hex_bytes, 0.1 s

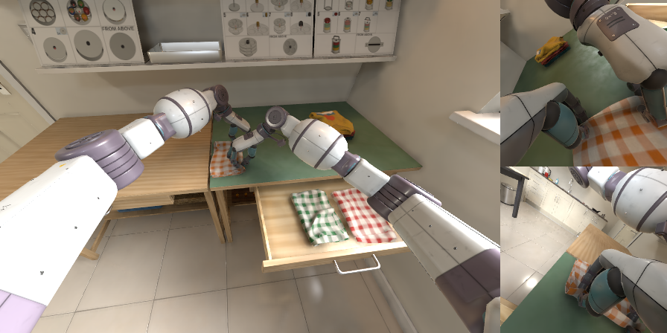R -43 522 526, -17 98 -2, -98 -17 -11, 4, tips 22 48 150, 29 71 153, 6 75 154. L -60 523 668, -16 99 -3, -96 -16 -22, 3, tips 22 -50 150, 30 -74 153, 6 -74 153. Base. Head -9 46. Camera 1324, 0 72 70, 100 0 0

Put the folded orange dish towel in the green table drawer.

80681B7A580680C801FFF80080080080080080080080080080181F7A47F87FE7FEFFF800800800800800800800800800800800800800800
